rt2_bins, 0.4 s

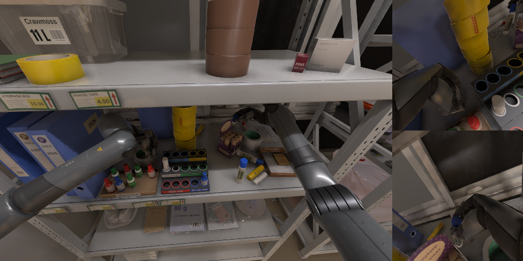R 813 -169 1139, 13 86 -50, 99 -15 -1, 20, tips 17 30 123, 25 67 124, 6 66 124, -13 42 57. L 585 214 1105, 1 -17 -98, -100 -4 0, 35, tips 17 -21 123, 26 -72 124, 6 -73 124, -13 -40 67. Base. Camera 138 5 1534, 81 4 -58, 5 -100 0

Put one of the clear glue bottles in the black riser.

0 129 128 134 128 126 128 241 128 128 128 128 128 128 128 128 128 128 128 128 128 128 128 128 128 128 163 128 128 128 128 128 128 128 128 128 128 128 128 128 128 128
